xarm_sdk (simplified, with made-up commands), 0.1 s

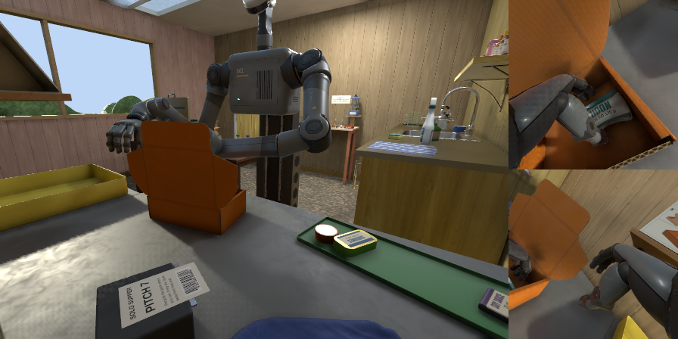R 570 -183 192, 41 29 -87, 71 50 50, 60, tips 17 9 123, 27 85 124, 6 86 125, -16 85 121. L 507 -21 27, 1 -6 -100, -98 -19 0, 80, tips 16 2 123, 28 -94 124, 6 -94 124, -17 -95 121. Base. Camera 966 524 339, -82 -51 -27, -53 85 1
right.set_servo_cartesian([569.6, -182.8, 192.1, 150.0, 0.0, 125.0])
right.set_gripper_position(532)
right.move_thumb(16.7, 8.8, 123.3)
right.move_index(27.0, 85.0, 124.5)
right.move_middle(5.6, 85.8, 125.0)
right.move_ring(-16.0, 85.2, 121.0)
left.set_servo_cartesian([506.9, -20.6, 27.4, 179.9, -3.8, -78.8])
left.set_gripper_position(705)
left.move_thumb(16.4, 2.0, 123.3)
left.move_index(27.9, -94.4, 124.3)
left.move_middle(5.6, -93.9, 124.3)
left.move_ring(-16.9, -94.8, 120.7)
base.move(0.0, 0.0, 0.0)

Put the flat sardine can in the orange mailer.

right.set_servo_cartesian([569.6, -182.7, 192.1, 150.0, 0.0, 125.0])
right.move_thumb(16.1, 8.5, 123.6)
right.move_index(27.1, 85.0, 124.4)
right.move_middle(5.6, 86.1, 125.2)
right.move_ring(-16.1, 85.5, 121.0)
left.set_servo_cartesian([507.0, -20.7, 30.2, 179.9, -3.7, -78.8])
left.set_gripper_position(680)
left.move_thumb(16.4, 0.0, 123.3)
left.move_index(27.4, -93.1, 124.2)
left.move_middle(5.6, -93.7, 123.9)
left.move_ring(-16.9, -92.8, 120.7)
base.move(0.1, 0.0, 0.0)
